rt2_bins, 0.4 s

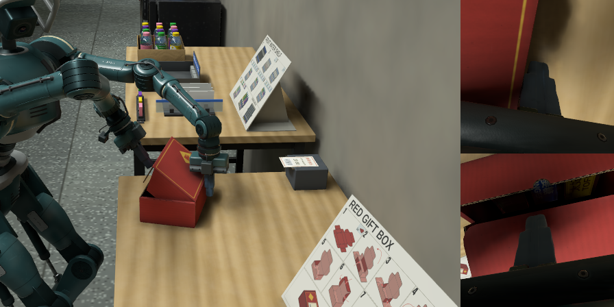R 423 15 915, 58 1 -82, -2 100 0, 0. L 601 57 823, 5 -1 -100, 100 0 5, 0. Base. Camera 900 -1560 1682, -13 90 -41, 99 17 4

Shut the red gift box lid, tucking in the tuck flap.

0 137 128 115 128 129 128 255 132 128 130 129 103 128 255 128 128 128
